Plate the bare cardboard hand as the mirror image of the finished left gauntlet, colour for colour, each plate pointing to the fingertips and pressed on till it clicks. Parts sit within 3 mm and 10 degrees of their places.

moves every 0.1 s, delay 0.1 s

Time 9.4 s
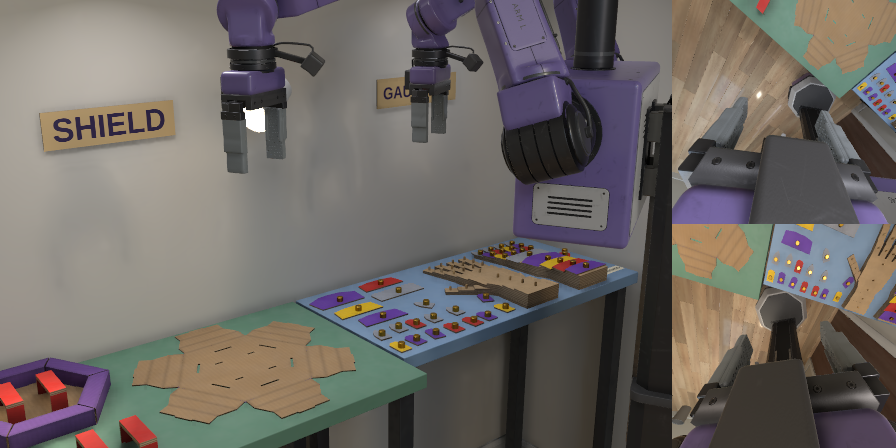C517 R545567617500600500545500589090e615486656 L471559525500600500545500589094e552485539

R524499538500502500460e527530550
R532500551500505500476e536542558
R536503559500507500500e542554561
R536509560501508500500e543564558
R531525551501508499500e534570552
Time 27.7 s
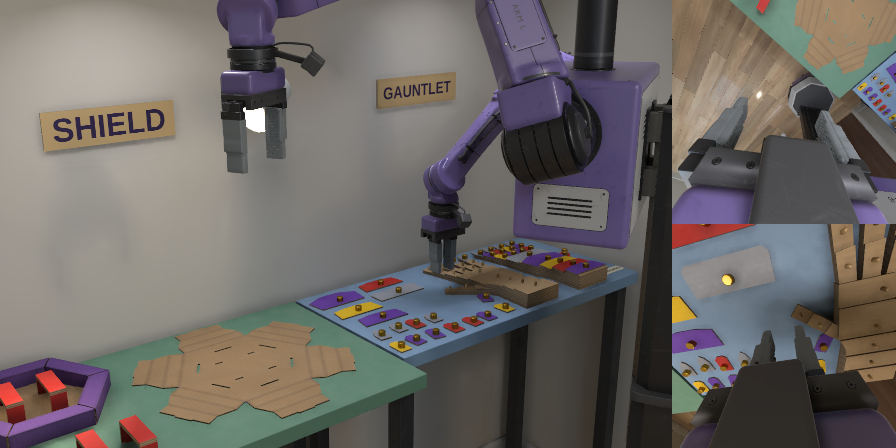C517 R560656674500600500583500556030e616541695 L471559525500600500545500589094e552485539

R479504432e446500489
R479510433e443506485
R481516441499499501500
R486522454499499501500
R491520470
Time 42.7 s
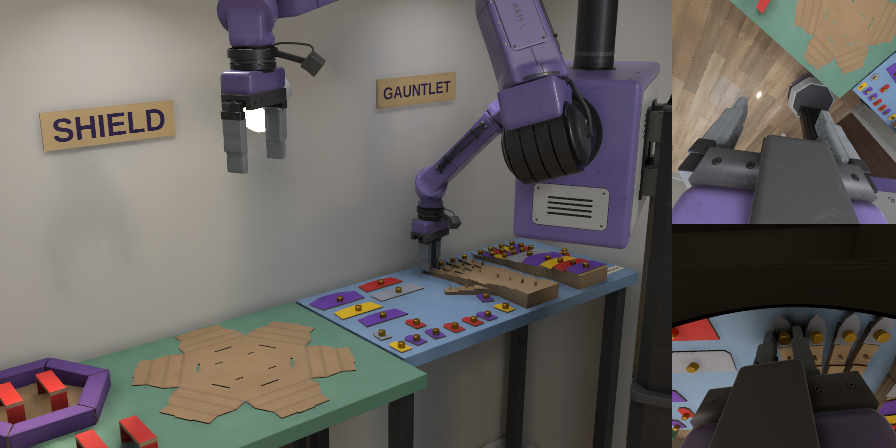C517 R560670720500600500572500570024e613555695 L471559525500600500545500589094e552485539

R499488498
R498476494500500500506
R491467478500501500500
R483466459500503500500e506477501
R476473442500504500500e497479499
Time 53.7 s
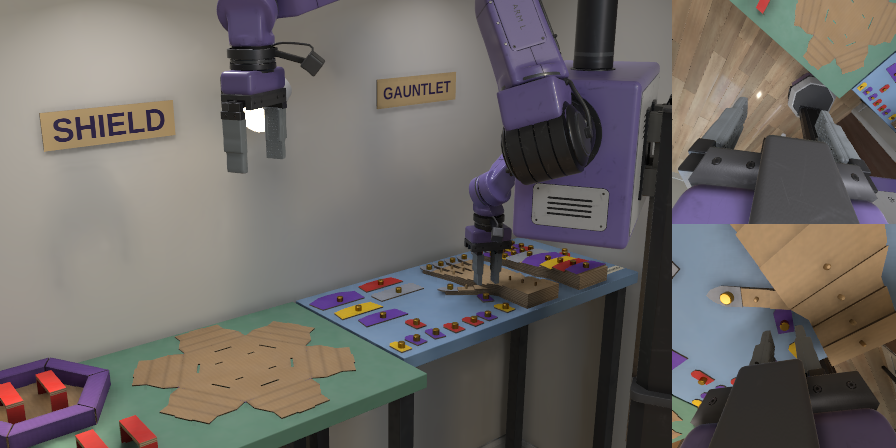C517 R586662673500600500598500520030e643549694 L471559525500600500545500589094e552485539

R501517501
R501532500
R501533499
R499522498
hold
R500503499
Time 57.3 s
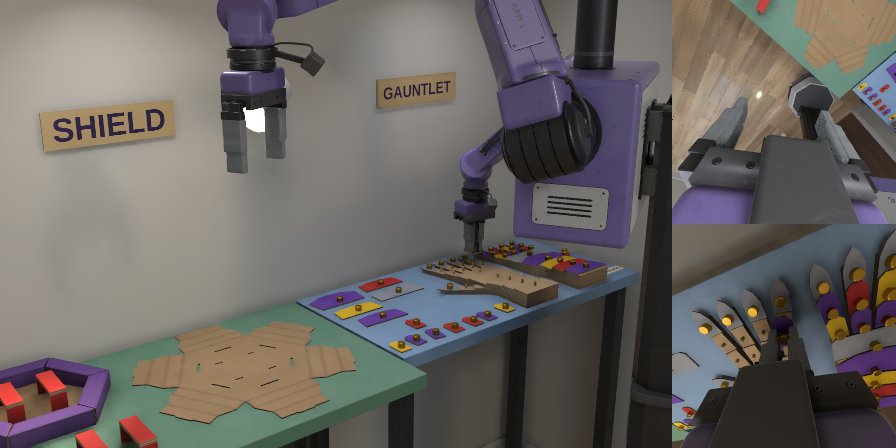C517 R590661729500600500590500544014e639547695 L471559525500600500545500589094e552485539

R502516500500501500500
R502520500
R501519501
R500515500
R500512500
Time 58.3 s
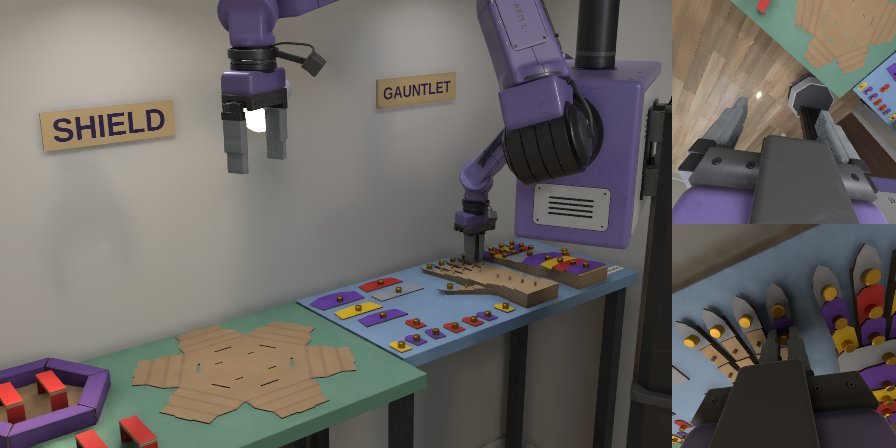C517 R590669730500600500590500544015e631550696 L472559524500600500545500589094e552485539

R501502500
R501501500
hold
hold
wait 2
R500501500500500500510
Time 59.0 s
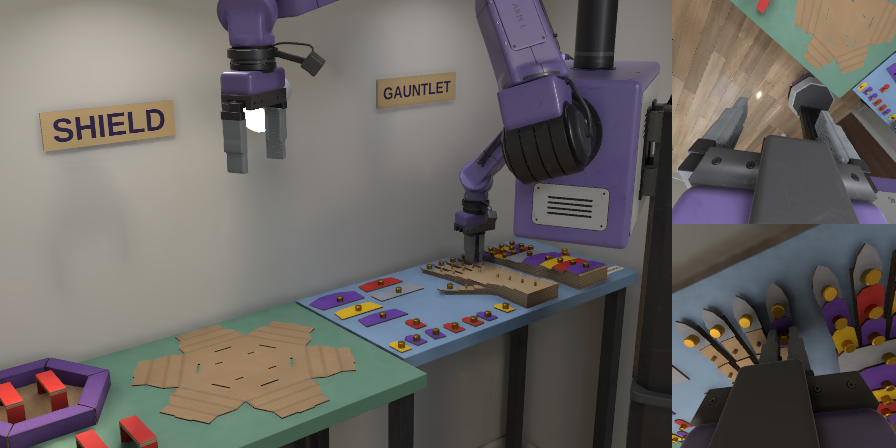C517 R590669729500600500590500544015e632549696 L471559525500600500545500589094e552485539

R500501500500500500509
hold
hold
R500499499
R500488499e513497498
R500475495500500500506e525493495
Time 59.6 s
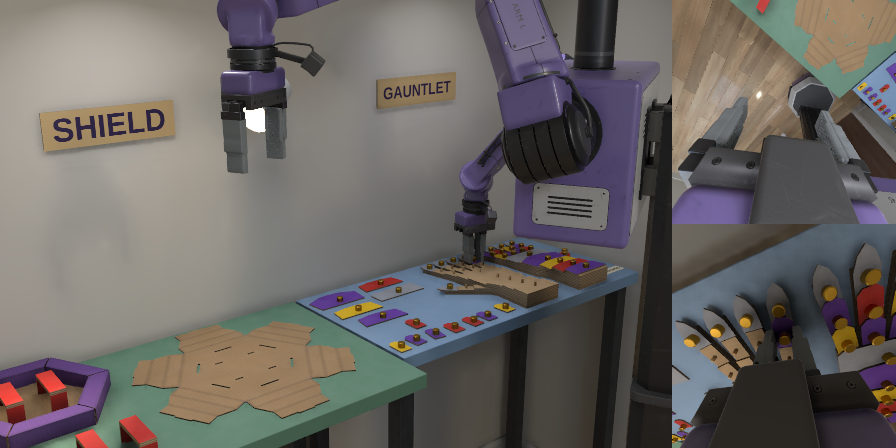C517 R590668729500600500590500544024e632549696 L471559525500600500545500589094e552485539

R498464482e543495491 Le501500500
R494461464500498500500e560514485
R488469446500496500500e564534478
R484478436500495500500
R483488432501495500500
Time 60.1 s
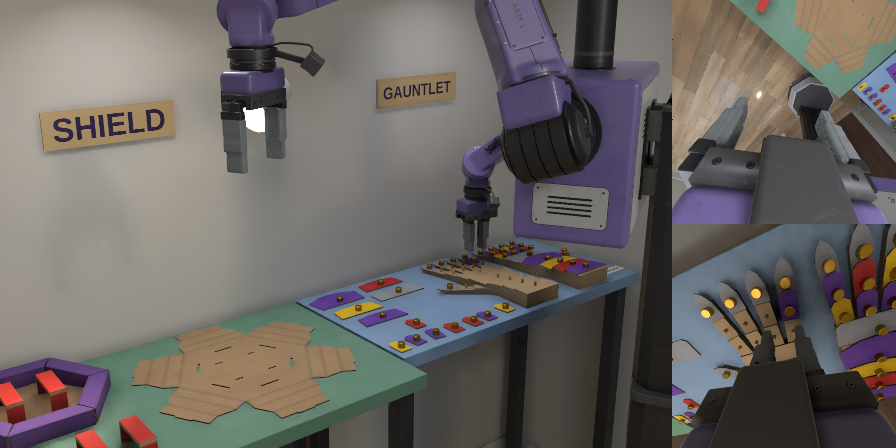C517 R589657718500600499589500546030e653555690 L472559525500600500545500589094e552485539

R483493431501496500500
R483497430501496500500
R483499429500495500500
R484499428500495500500e466468518
R485500428499495500500
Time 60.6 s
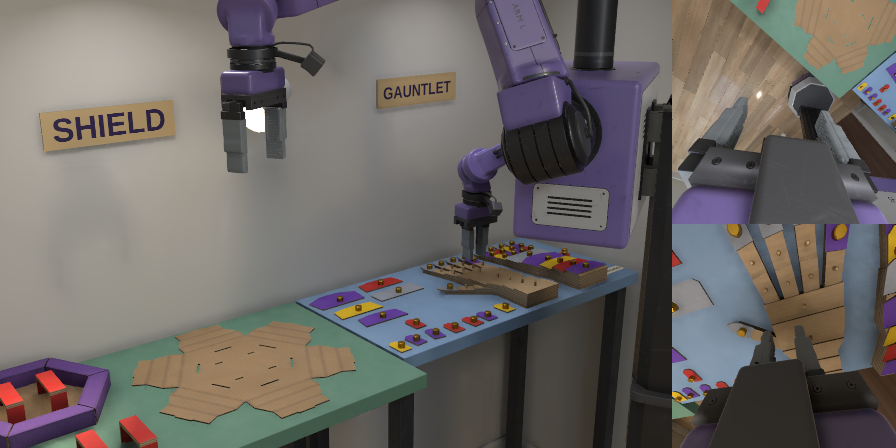C517 R583654691500600501586499551030e653555690 L471559525500600500545500589094e552485539

R485500428499496500500
R485501427499496500500
R485501426499495500500
R485503426498495500500e426488505
R485510428498495500500e423500500
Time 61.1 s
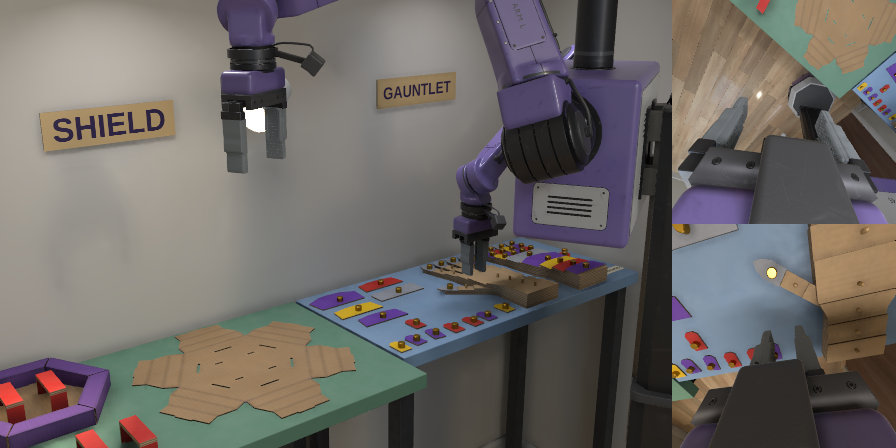C517 R577654664500600502583499556030e627542695 L471559525500600500545500589094e552485539

R486518432498495500500e424513495
R489524445498495500500
R492527461499496501500
R495521478499497501500
hold
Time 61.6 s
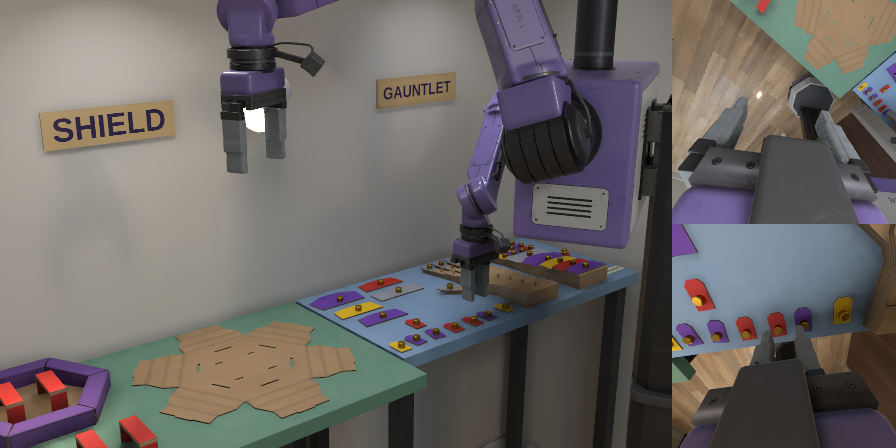C517 R574661642501600501579499561030e603548692 L471559525500600500545500589094e552485539

hold
hold
hold
hold
R499514499
R499526499
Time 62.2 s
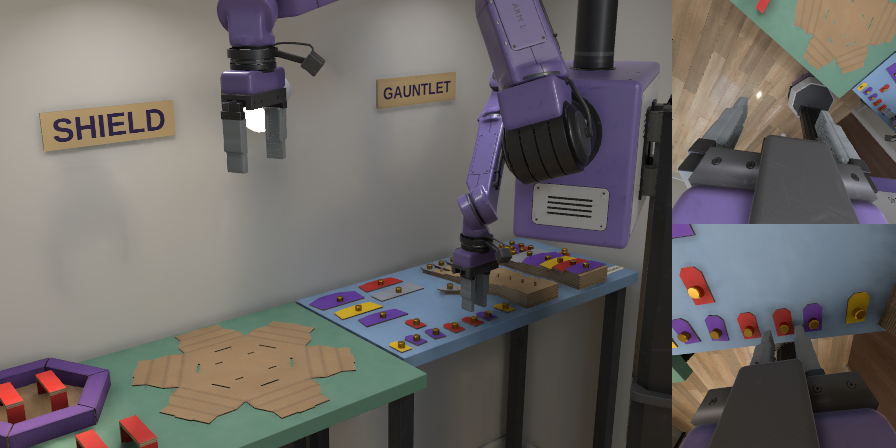C517 R573664640500600500578500562030e602549692 L471559525500600500545500589094e552485539

R500527499
R499519500
hold
hold
hold
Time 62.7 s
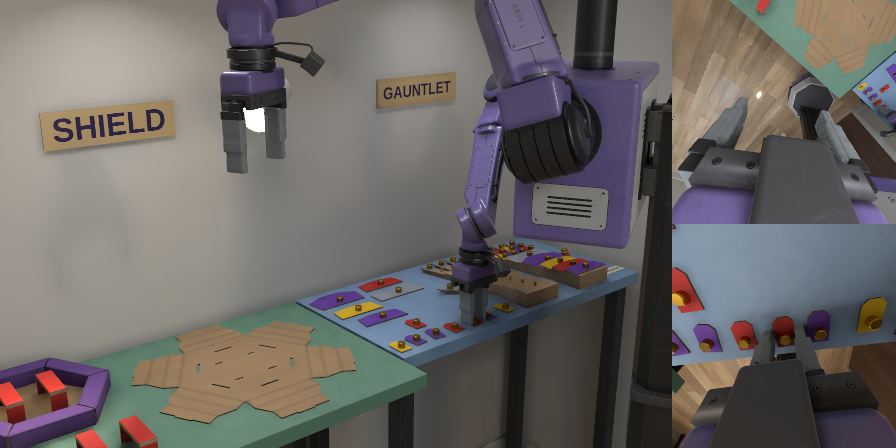C517 R573671640500600500578500562030e599554690 L471559525500600500545500589094e552485539

R501500500500500500480
hold
hold
hold
R500498500
R500487501
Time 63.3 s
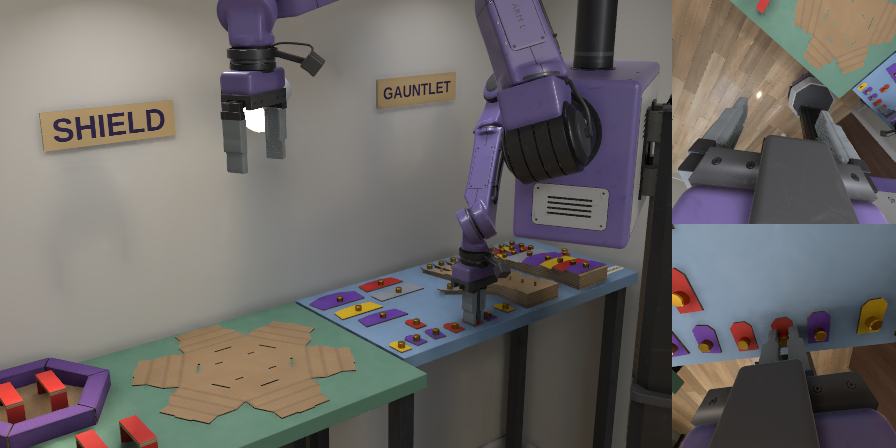C517 R573671640500600500578500562014e599554691 L471559525500600500545500589094e552485539

R501474505500500500506
R502461519500501500500e532469509
R505455534e552465511
R507461551500502500500e567470510
R510472562500503500500e573480506
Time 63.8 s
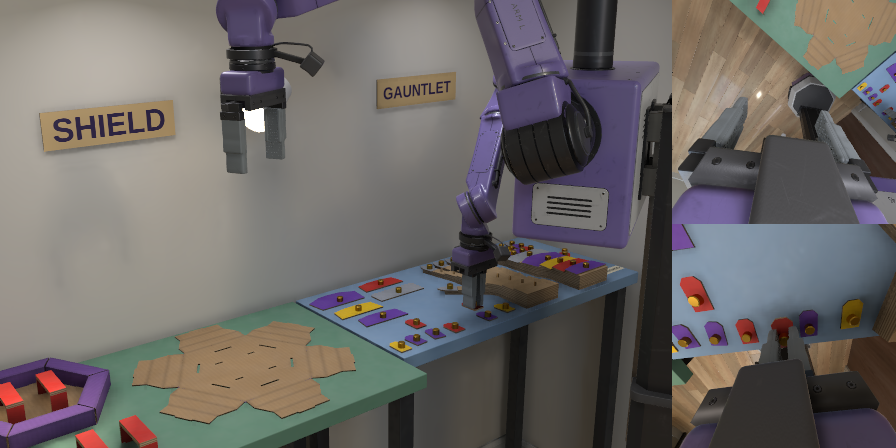C517 R574660647500600500579500562014e612544694 L471559525500600500545500589094e552485539

R511484570e571494501
R511493574500503499500e566502498
R511497576e558509495
R511500577500503499500e549514493
R511500577
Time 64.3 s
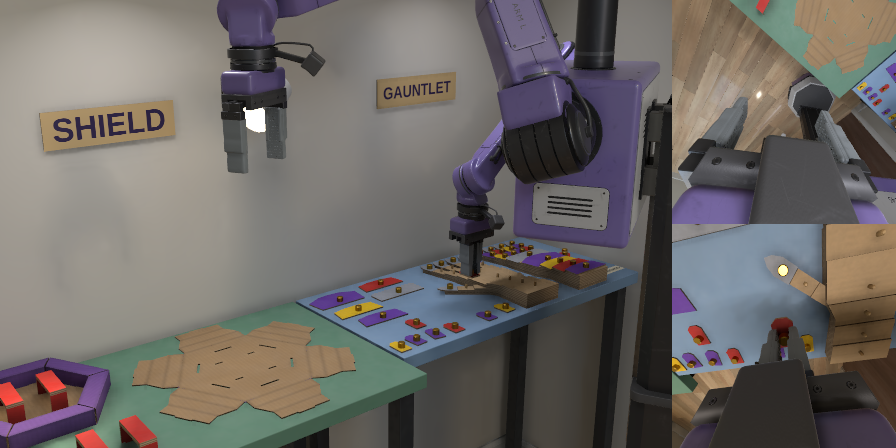C517 R577654674500600500581500559014e638544695 L471559525500600500545500589094e552485539

R512501578501503500500
R512500578
R512501578501503500500
R511505577
R510509574501503500500
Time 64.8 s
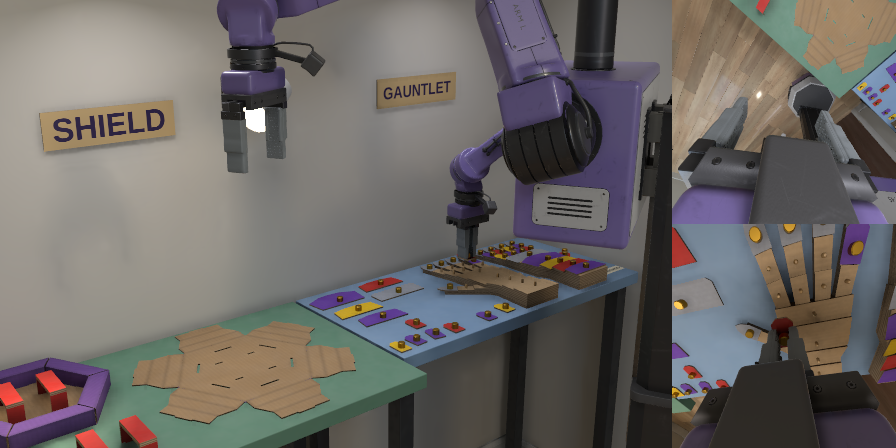C517 R580655704500600499583500556014e644547693 L472558525500600500545500589094e552485539

R508516561
R505520545501502500500
R502517526
hold
hold
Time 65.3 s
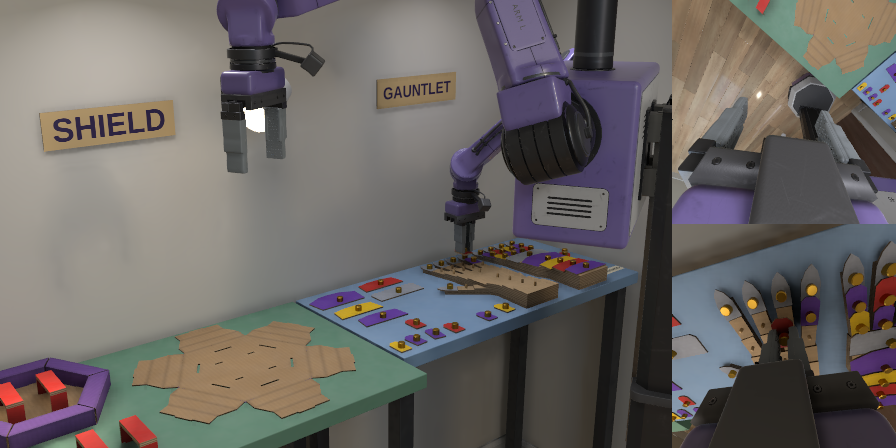C517 R582661724500600500584500554014e634546695 L471559525500600500545500589094e552485539

hold
hold
hold
R500509500
R500517500
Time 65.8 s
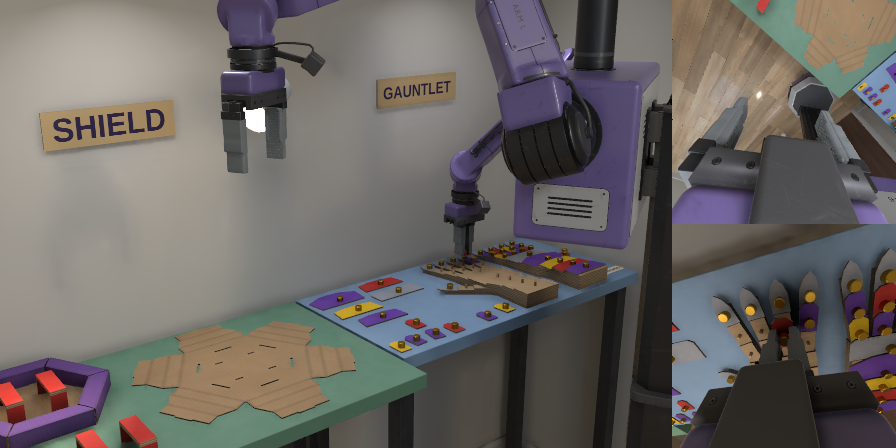C517 R582661724500600500584500554014e633546695 L471559525500600500545500589094e552485539

R500520500
R500518500
R500514500
R500511500
R500510500
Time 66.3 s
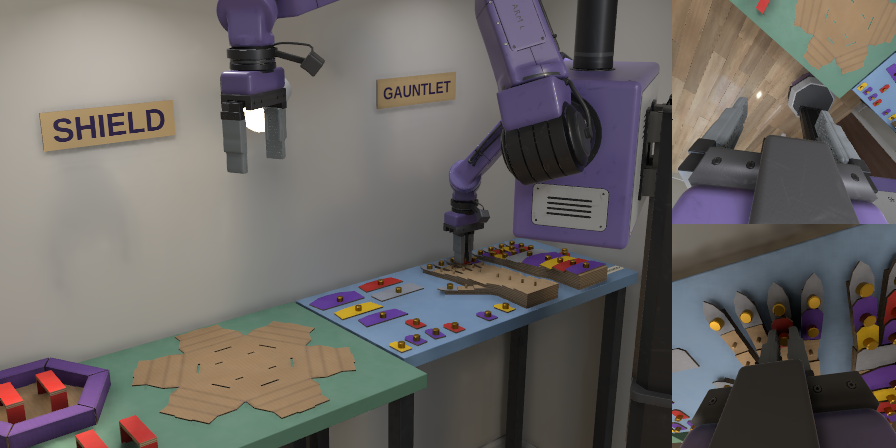C517 R582668724500600500584500554014e628549696 L471559525500600500545500589094e552485539

R500510500
R500510499
hold
R500505499
R501502499
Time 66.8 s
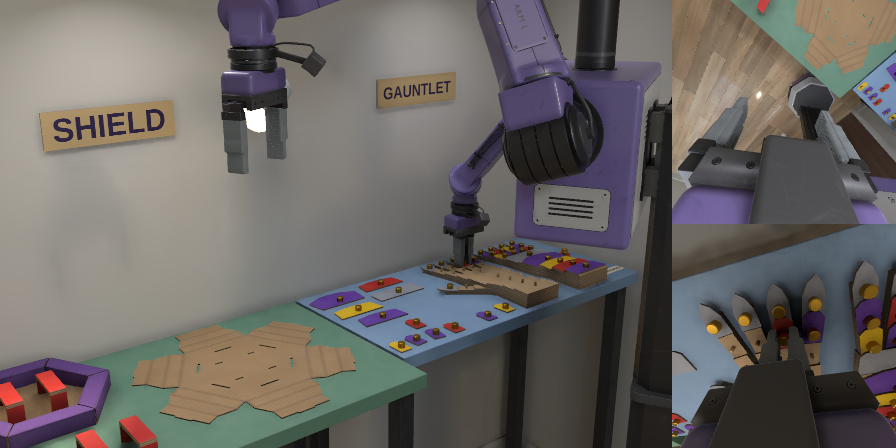C517 R582669724500600501584499554015e627549696 L472559524500600500545500589094e552485539

R501501499
hold
hold
hold
hold
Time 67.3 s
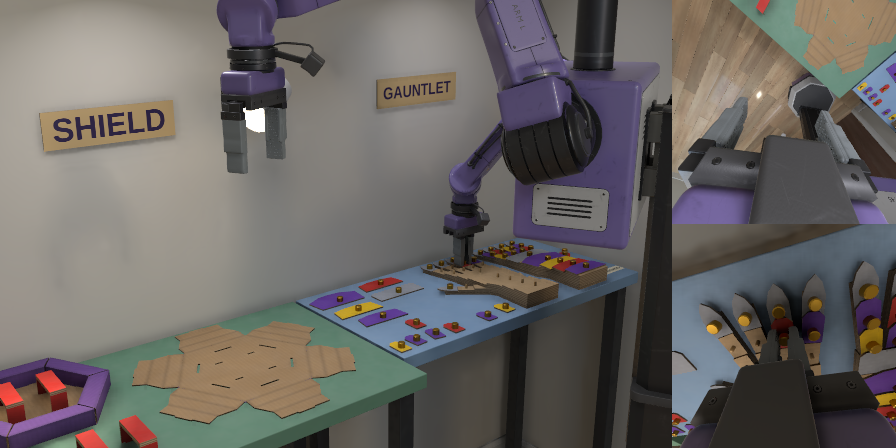C517 R582669724500600501584500554015e627549696 L471559525500600500545500589094e552485539

hold
R500501500500500500510
R500501500500500500509
hold
R500501500
R500494499e509501500
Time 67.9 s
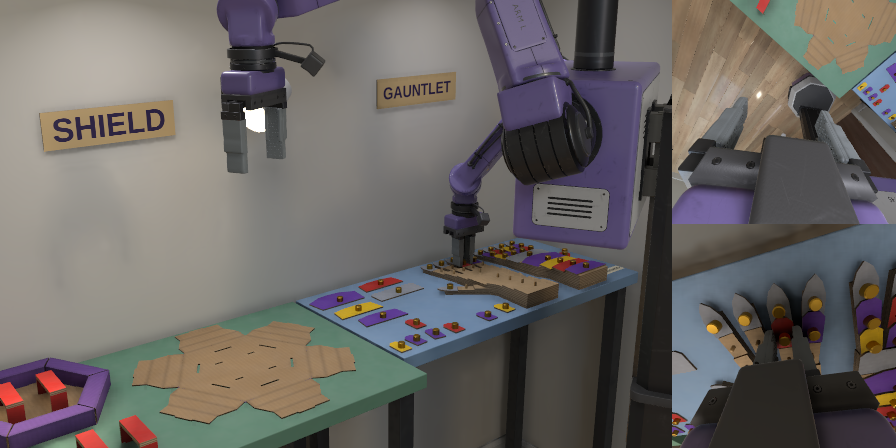C517 R582669724500600500584500554024e627549696 L471559525500600500545500589094e552485539

R501482498e518495498
R503469490500499500507e533492496
R506459475
R508461456499498500500
R508471440e580545473
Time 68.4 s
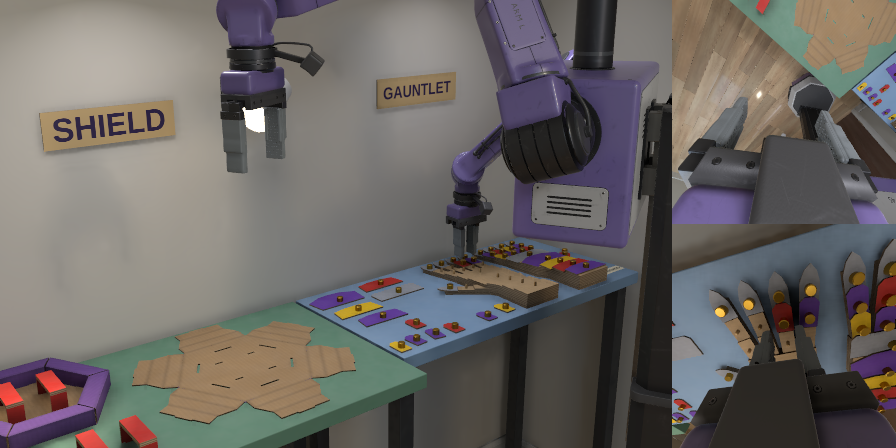C517 R584658719500600500584500554031e642547694 L471559525500600500545500589094e552485539

R507483430499497500500e573561466
R507491428
R508494429501498500500
R510497428501498500500
R511499427
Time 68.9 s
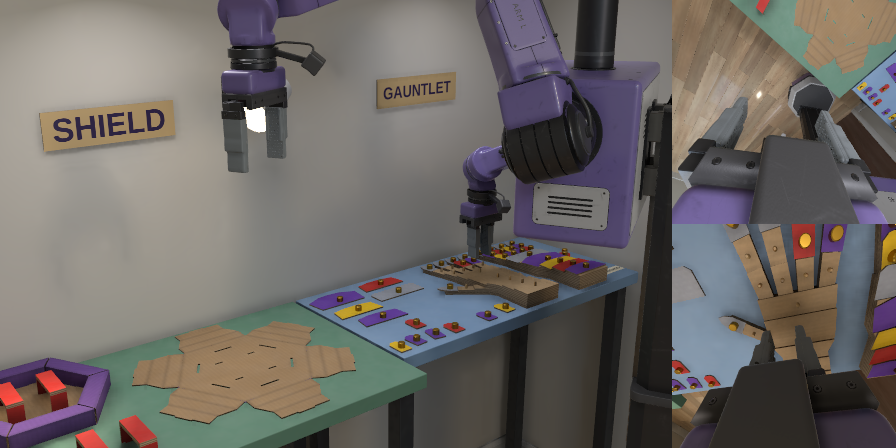C517 R588654692500600500582500557031e664565683 L471558525500600500545500589094e552485539

R511500426500498500500e519510483
R511506428500498500500e510505491
R511515430500498500500e500502500
R509523440499498500500e489499509
R506528457499498500500e485504510
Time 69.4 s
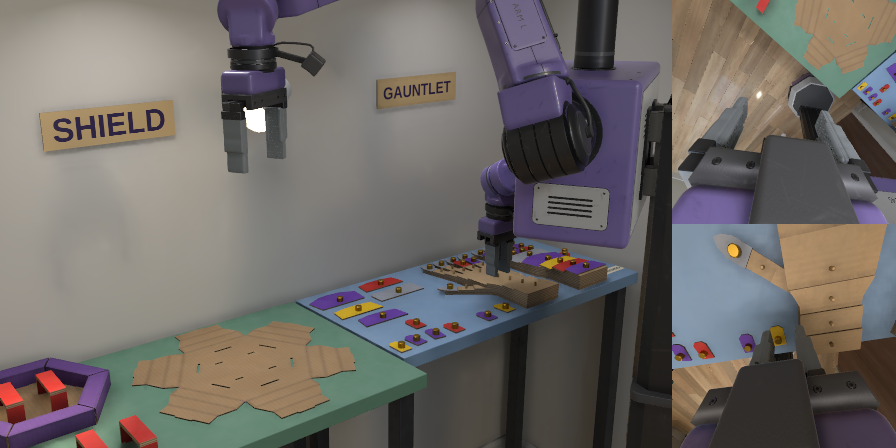C517 R593657665500600501581499559031e668567680 L472559525500600500545500589094e552485539

R504525474499498500500e489506507
R503518488e494507502
Re498503501
R501503498
hold
